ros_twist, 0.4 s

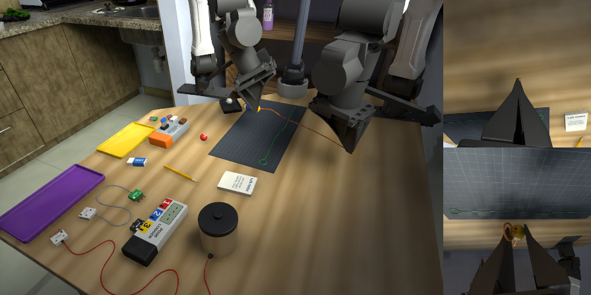R 274 -60 81, -5 53 -84, -98 -17 -5, 19. L 383 170 77, -6 -6 -100, 89 -45 -3, 0. Camera 864 91 411, -73 -31 -60, -36 93 -4

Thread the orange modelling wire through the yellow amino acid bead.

right_twist: {linear: {x: 0.000, y: 0.000, z: 0.000}, angular: {x: 0.00, y: 0.00, z: 0.00}}
right_gripper: {position: 0.018}
left_twist: {linear: {x: 0.000, y: 0.000, z: 0.000}, angular: {x: 0.00, y: 0.00, z: 0.00}}
left_gripper: {position: 0.000}
